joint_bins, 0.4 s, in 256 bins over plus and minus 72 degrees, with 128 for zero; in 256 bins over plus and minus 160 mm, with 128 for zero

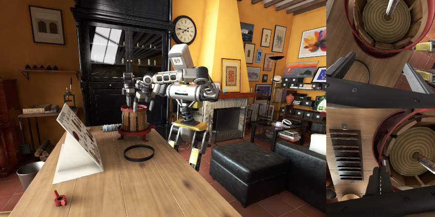R joints 114 61 -96 109 -74 100 -116, 400 -274 227, 0 0 -100, 26 97 0, 4. L joints 116 8 -108 76 -46 69 -46, 449 -75 226, -9 -35 -93, -97 25 0, 104. Torso joints 413. Base. Camera 1115 608 425, -77 -60 -20, -62 79 2

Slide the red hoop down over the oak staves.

128 128 128 128 128 128 128 0 127 124 128 124 128 129 127 241 128 128 128 128
